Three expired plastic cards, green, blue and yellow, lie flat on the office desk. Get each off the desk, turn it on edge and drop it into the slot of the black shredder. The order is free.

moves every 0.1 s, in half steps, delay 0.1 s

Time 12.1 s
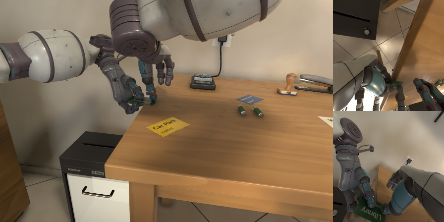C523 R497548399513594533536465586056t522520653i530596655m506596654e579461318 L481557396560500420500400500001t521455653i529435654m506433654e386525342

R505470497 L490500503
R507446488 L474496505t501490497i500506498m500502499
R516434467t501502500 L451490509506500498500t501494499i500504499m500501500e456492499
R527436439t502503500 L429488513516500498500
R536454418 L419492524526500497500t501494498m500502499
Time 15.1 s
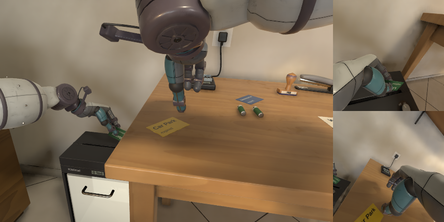C523 R514540362514593533536464586056t521520653i530596655m506596654e601457295 L450611443562576483487488402000t521452653i529436655m506434654e366544325

Li500505498m500502499
hold
hold
L501500498
hold
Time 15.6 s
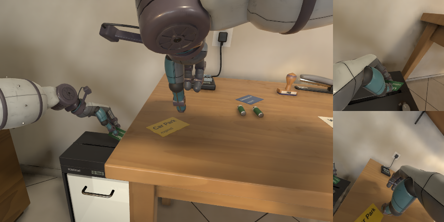C523 R514540362514593533536464586056t521520653i530596655m506596654e601458295 L450611443562576483487488402000t521453653i530436654m506434654e366544325

hold
hold
R503516497 L498512494500486500500
R505532497 L497526488500476500500
R505538495 L496540486500480500500
R503532497 L498540494t502491497i500506497m500503498
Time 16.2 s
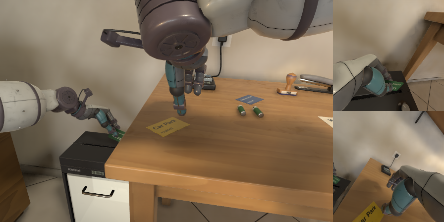C523 R515543362514593533536464586056t521520653i530596655m506596654e601459295 L449614442563576488495488401000t521453653i530436654m506434654e363545322

R502526499 L501542496t502493498i500505498m500502499
R500520500 L501536496
L499522498
hold
R502508501t501496500
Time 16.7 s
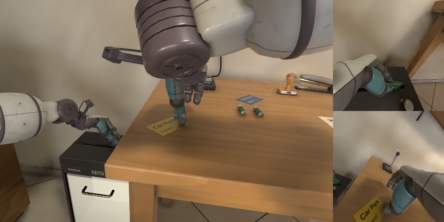C523 R515548361514593533536464586052t521523653i530596655m506596654e601462296 L449622440564576490499488401000t522453653i530436654m506434654e366549320

Rt501495500
Rt501494501
R496506507t501494501 Lt500496499i500503499m500501499
R485506521t501493501 L500500500t500499500i500500501m500501500
R469506537 L500498500t500501500i500499500m500499500
